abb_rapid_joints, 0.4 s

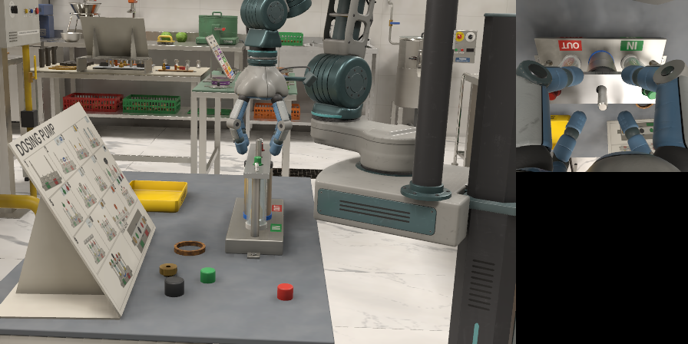R joints 17 -87 -18 139 0 58 -4, 292 159 187, 0 2 -100, 28 96 1, 69, tips 0 -43 157, 45 0 157, 0 45 158, -44 0 157. Torso joints 594. Base. Camera -407 1343 463, 49 -84 -24, -86 -51 3
MoveAbsJ [16.9,-86.9,-18.2,139.4,-0.5,58.0,-3.6], vmax, fine, tool0;
g_MoveTo 69.1;
Set_thumb [0.0,-43.4,157.4];
Set_index [44.9,0.0,157.4];
Set_middle [0.0,44.6,157.6];
Set_ring [-44.5,0.0,157.2];
Set_torso [593.5];
Set_base [0.0,0.0,0.0];

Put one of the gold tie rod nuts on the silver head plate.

MoveAbsJ [10.6,-84.0,-13.7,127.9,-0.4,65.5,-4.4], vmax, fine, tool0;
g_MoveTo 42.3;
Set_thumb [0.0,-30.8,157.5];
Set_index [33.1,0.0,157.4];
Set_middle [0.0,32.8,157.6];
Set_ring [-32.8,0.0,157.3];
